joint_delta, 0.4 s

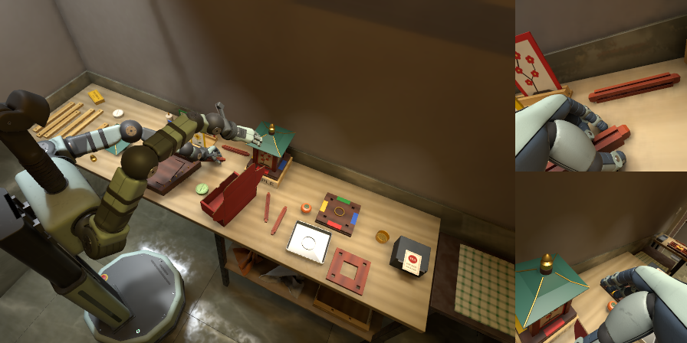R joints 149 7 21 79 37 -21 38, 658 -205 361, 36 31 -88, 65 -76 0, 81, tips 13 -10 103, 18 89 104, 3 90 105, -11 90 102. L joints 92 -8 44 51 45 17 36, 686 24 14, 36 -35 -86, -69 -72 1, 19, tips 12 -17 104, 13 -61 106, 5 -37 62, -9 -34 56. Torso joints 729. Base. Camera 108 -802 1204, 44 43 -79, 72 -69 3

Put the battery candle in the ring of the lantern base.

L500500500501500500500488t500492500i500511500m500500500r500500500 B500500500
